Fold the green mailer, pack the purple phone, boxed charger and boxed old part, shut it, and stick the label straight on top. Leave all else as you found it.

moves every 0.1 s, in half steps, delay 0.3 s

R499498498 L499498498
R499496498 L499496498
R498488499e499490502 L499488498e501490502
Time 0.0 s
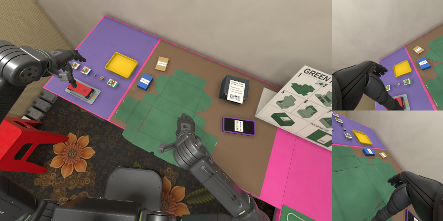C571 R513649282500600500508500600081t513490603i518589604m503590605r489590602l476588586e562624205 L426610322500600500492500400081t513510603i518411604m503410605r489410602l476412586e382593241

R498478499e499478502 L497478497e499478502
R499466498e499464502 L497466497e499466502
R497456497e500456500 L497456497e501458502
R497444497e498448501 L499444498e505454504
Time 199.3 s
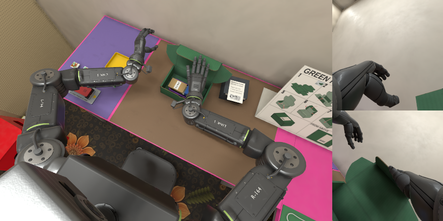C571 R531644341521569569507428570026t547587562i523621581m504629585r485620582l467602573e579608250 L485636382565534568529572437050t512492605i517429606m503430605r489429602l477428592e392626317

R522474469499500510500l500501499
R512484481498500506500
Ri500501498l500501498
hold
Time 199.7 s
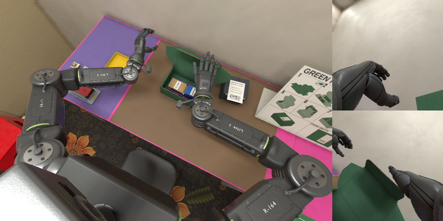C571 R534632334514574566512433573025t547587562i523620582m504629586r485621582l466603572e584601242 L485636382565534568529572437050t512492605i517429606m503430605r489429602l477428592e392626317

hold
Ri500501499l500501499
Ri500500499l500501499
Rt505498501
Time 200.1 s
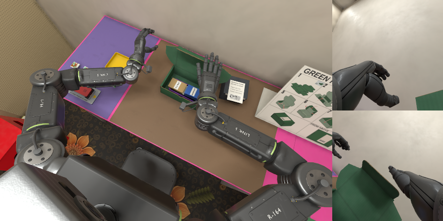C571 R536631332512575565513433573025t547587562i523620582m504629586r485622582l466603572e586600239 L485636382565534568529572437050t512492605i517429606m503430605r489429602l477428592e392626317

Rt521480509i498497503m500497502r500499501
Rt524452523i496494506m500492505r501497502l502500500
Rt504425532i496491507m500488504r503495503l504500500
Rt467412525i497493505m500486502r504491505l506501499
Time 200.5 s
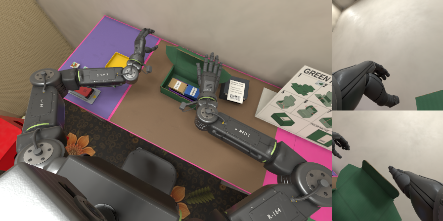C571 R536631332512575565513433573025t547587562i523620582m504629586r485622582l466604571e586600239 L485636382565534568529572437050t512492605i517429606m503430605r489429602l477428592e392626317

Rt447425507l506502498
Rt455456496
Rt475477490
Rt490491494r500499500
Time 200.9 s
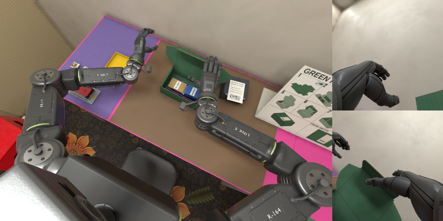C571 R536631332512575565513434573081t560516596i518611589m504616591r488616585l470604571e586600239 L485636382565534568529572437050t512492605i517429606m503430605r489429602l477428592e392626317

hold
Rt498499498i500498501m499499501r500499501l501500500
R513496489500502500500t499505504i500493505m499493505r500494505l502496505
R533494474500504500500t499510508i500487509m500488509r500488509l502491510e516492465
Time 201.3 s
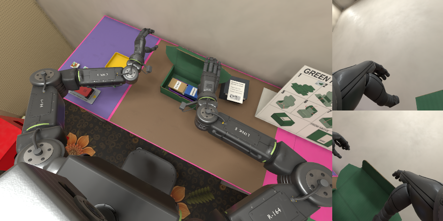C571 R536631332512575565513434573081t515470591i518611590m504611591r489611588l474605570e586600239 L485636382565534568529572437050t512492605i517429606m503430605r489429602l477428592e392626317

R551490461500506500500t499511508i500489509m500488509r500488509l502491509e522486446
R559488453498508501500i500489507m500488508r500488508l501489509e526490433
R561486453498508501500t500505503i500489507m500488507r500488507l501489508e522494431
R561486453498508501500t500503502i500487506m500488505r500487504l500489508e521496427
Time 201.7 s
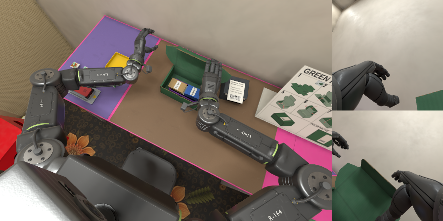C571 R538630331513575565514434573081t513473593i518604594m503605595r489606592l475602574e587600236 L485636382565534568529572437050t512492605i517429606m503430605r489429602l477428592e392625317

R563488456499508502500t500505503i500488504m500488502r500488502l500490506e517498428
R566490459501510502500t500506503i500487501m500488500r500489500l500493504
R563496470508512507500t500508504i500491500m500488500r500487500l500495503
R556502487515516513500t500509503m500488500r500488500
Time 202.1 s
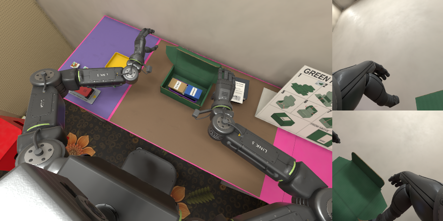C571 R549628322515576564518435573081t513482599i518591604m503590605r489590602l476588585e591598223 L485636382565534568528572437050t512492605i517429606m503430605r489429602l477428592e392626317

R548510506522518517500t500511502i500493499m500495500r500494500l501495502
R543514519527520520500t500510501i500497499m500495500r500497500l501495502
R538518526531520522500t500512500i500497499l500495501
R536520527533520522500t500502500i500499500m500499500l500496501
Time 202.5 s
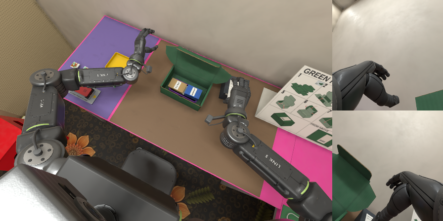C571 R560627317517574565524433570075t512489603i518576606m503577605r490576602l476581589e594600212 L485636382565534568528572437050t512492605i517429606m503430605r489429602l477428592e392626317

R536518527533520522500t500508501i500494501m500497500e496532528
R536518527533518522500t500503500i500499500m500499500l500499500e492530533
R536518527533518522500t500504500
R534518526533520522500t500502500i500502500m500501500
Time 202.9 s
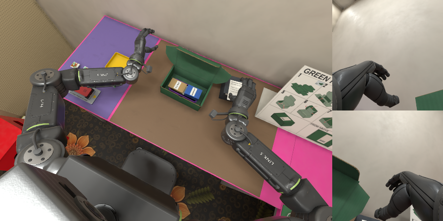C571 R569630322516563576544426552056t513503604i518571605m503571605r490571602l477573592e593607214 L485636382565534568528572437050t512492605i517429606m503430605r489429602l477428592e392626317

R533518524531518522500t500505500i500497500m500499500
R527514522526516518500t501512499i500493500m500497499
R520510516521512514500t500501500i500499500m500499500
R514506510514510510500i500503500m500502500e489532518
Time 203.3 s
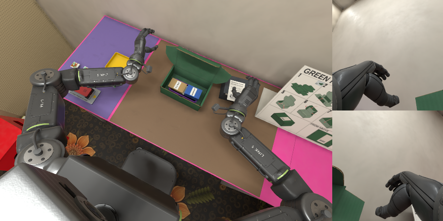C571 R576633328518548586559425530051t513506605i518570605m503570605r490571602l477572592e592612220 L485636382565534568528572437050t512492605i517429606m503430605r489429602l477428592e392626317

R507504504509506505500i500505500
hold
R501500498
hold
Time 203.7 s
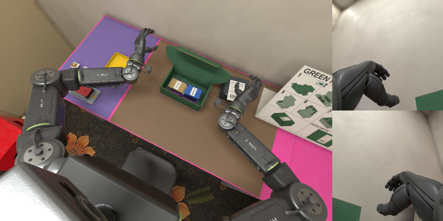C571 R580635331520538590569429514045t513511605i518568605m503569605r490571602l477572592e590618224 L485636382565534568528572437050t512492605i517429606m503430605r489429602l477428592e392626317

hold
R502508523e491518518 L519506514
R503516547e481530538 L538516528498500501500
R504526566e474530553 L553522540
R503526563 L553524540496498501500
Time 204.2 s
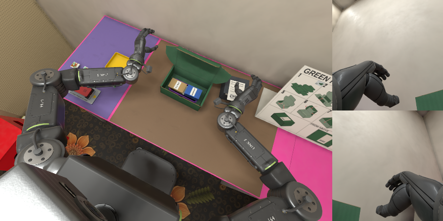C571 R581636332521536591569429512049t512509605i518570605m503571605r490571602l477572592e589620224 L485636382565534568529572437050t512492605i517429606m503430605r489429602l477428592e392626317

R486518535 L540516514498498501500
R468506503 L522508481
R456498479e493526496 L506500458e500500500
R454496470e494534486 L500498448
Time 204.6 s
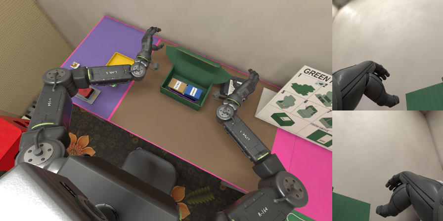C571 R582639341521536591569429512049t512509605i518570605m503571605r490571602l477572592e586624232 L492639388565535568528572436050t512492605i517429606m503430605r489429602l477428592e402628320

R451498473e489540487 L503498447t502501500
R447498481t506496500e487536494 L512498445498502499500t505503500
R445498488501496504500t509494500e483538501 L519498447498504499500
R449500496500494506500t510492500e481538501 L524500453495506496500t509508501
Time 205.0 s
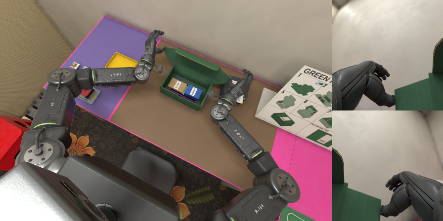C571 R576641341522537591569429512046t508511604i518570605m503571605r490571602l477572592e584628232 L496641384564536568528571436047t508489604i517429606m503430605r489429602l477428592e403629320

R462504502499486512500t509492500e488532492 L522504467491512495500t509508500
R474504505499478518500 L521504479484520491500t507507500
R482504505497472524500t505495500 L517504486480528490500t506505500
R484502506495468526500t502497500 L515500490476532491500t503503500
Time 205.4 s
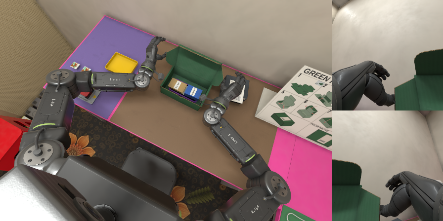C571 R567640338519537591570430514047t511511604i518570605m503571605r490571602l477572592e582635231 L498640375565537566527570434046t510488604i517429606m503430605r489429602l477428592e403629320

R488502505492466527500 L512500495473534492500
R492500506492466529500t501499500 L509500496471536492500t502501500
R496500507490466528500 L509502498471536494500t502500500
R495502509490466528500 L508502500471534494500t501500500
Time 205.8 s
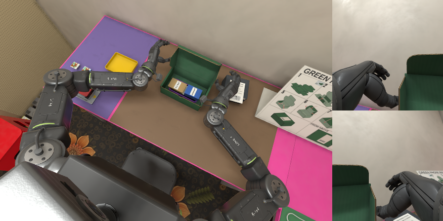C571 R562642339499541591575440527052t515506604i518570605m503571605r490571602l477572592e583636228 L502642371576540551519561423052t515494604i517429606m503430605r489429602l477428592e400628319

R495502509488466528500t501500501 L510502501470534496500t501500500
R493502508486466527500 L512502501470534497500
R493500510483466524500t501500501 L515500500470534502500t502500500
R490502512479466521500t502500500e515434519 L517500499471534506500
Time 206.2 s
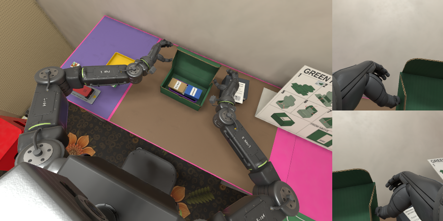C571 R560642341473544586576456547052t514506604i518570605m503571605r490571602l477572592e586632224 L505643371587544525503545411051t514493604i517429606m503430605r489429602l477428592e396625319

R490502514478468519500 L517500499471534508500
R490502514476468518500t502500500 L517502499472532509500t501500501
R485500515477466514500t501500500 L520500495476532510500
R483498514480468511500 L523500492480532513500
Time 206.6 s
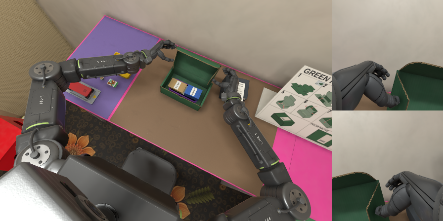C571 R558643343448546572569474567051t513507605i518570605m503571605r490571602l477572592e588624225 L508643370589546497483527405050t513492604i517429606m503430605r489429602l477428592e396618321

R484498512484474506500 L521500492484528512500t501500500
R488498507487480502500t501501500 L515500492491520510500
R487502496496488499500 L504502485501512502500
R486502483508494494500 L496502478509506496500t501499500
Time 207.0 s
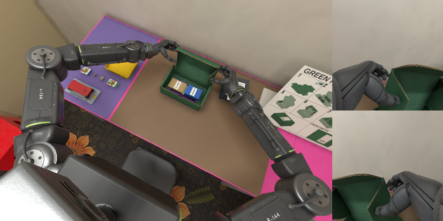C571 R555644345430548552555490583051t513507605i518570605m503571605r490571602l477572592e589607232 L511644369583548471462510408050t513492605i517429606m503430605r489429602l477428592e404604325

R483506472518500489500 L487506471519502491500
R481508465525500484500 L483508466525500486500
R480512463532500482500 L480512463532500484500
R480514463535500481500 L480512463535498481500
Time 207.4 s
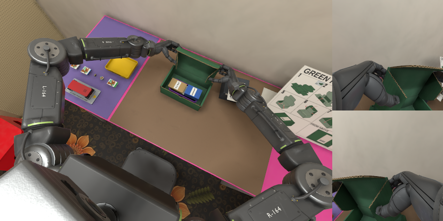C571 R553644346425550543547494588050t513508605i518570605m503571605r490571602l477572592e587599236 L513645367578550462453506412050t513492605i517429606m503430605r489429602l477428592e407600326

R483516464537502481500 L479516465537498480500t501500500
R485518466539502482500i500498500m500499500 L480518469535500479500t501500499
R486522469539500482500 L481522472535500479500
R486524471537500481500t501500499 L483524472535500479500
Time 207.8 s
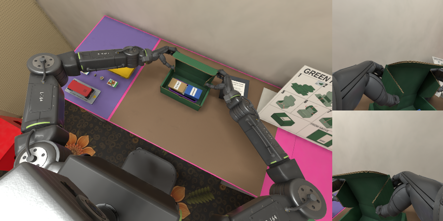C571 R549646340429549551545476586050t513509605i518571605m503571605r490571602l477572592e589619226 L510646361581549469453524415049t513491605i517429606m503430605r489429602l477428592e398615322

R487526471537502481500i500497500 L483526474535498479500i500501500
R489528474536502483500 L484528477535498479500i500502500e512610431
R490526476532502484500i500496500m500498500 L487526482530498482500e518592437
R491522481527502487500 L488524484525498484500t500500501
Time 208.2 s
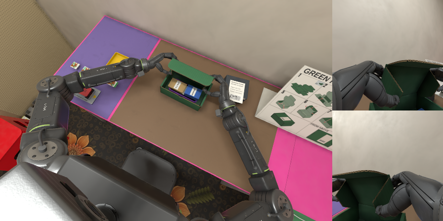C571 R547649335435544562540451578051t513508605i518572605m503571605r490571602l477572592e583640217 L507649356587544479457548423050t513491604i518429606m503429605r489429602l477428592e393636313

R494518486519502491500 L491518489518498489500i500502499
R496512491512500495500t500501501i500496500 L495512490512498493500t500500501
R497506495507500498500 L497506495i500503499
L499502498502500499500
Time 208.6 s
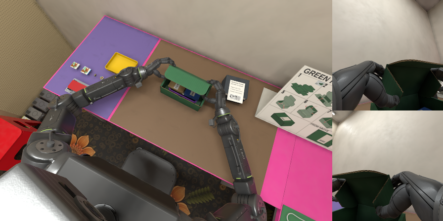C571 R545653331440538570534432565051t513508604i518572605m503571605r490571602l477572592e573655212 L505653353592537488464568435050t513492604i518429606m503429605r489429602l477428592e395652303

Li500503500
Rt500502500m500501500
Rt500503500 Lt500499500
Li500502501
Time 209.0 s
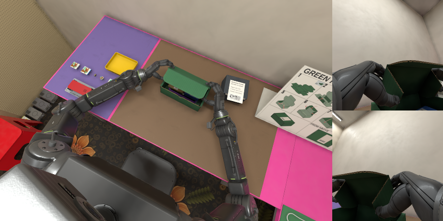C571 R544655330441534573532426560050t513507604i518570605m503570605r490571602l477572592e570658211 L504655351594534492468573440050t513492605i518429605m503429605r489429602l477428592e396656299

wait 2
R498500499 Lt499499499i500503500
Lt500497500i500502500m500501500r500504500l500504500
Rt500503500 Lt500492500i500504500m500502500r500506500l500506500
Lt500491500i500505500m500503500
Lt500494500i500504500m500502500r500501500
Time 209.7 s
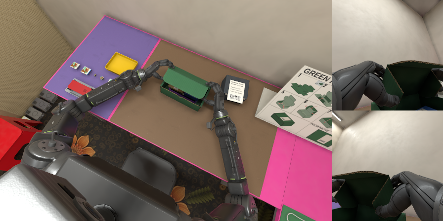C571 R544655330441534573532426560050t513508604i518570605m503571605r490571602l477572592e570658211 L504655351594534491468574440050t513492604i518430606m503429605r489429602l477428592e396656299

Lt501496500i500504500m500503500r500501500l500503500
Lt501499500
R510498493 Lt501500500i499503500
R531498480 Lt501501500
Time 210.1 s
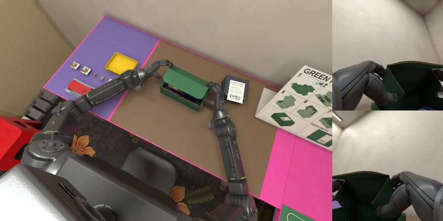C571 R544655330441534573532426560050t513508604i518570605m503571605r490571602l477572592e569659211 L504655352594534491468574441044t512487605i518431606m503431606r489433602l477434592e396656300

R542490470497504497500 Li500502500
R537478471488506492500 Lt501501500
R523460479481508488500i499499500
R507448490472512482500t500499500i500502500
R495440494469514478500 Lm500501500
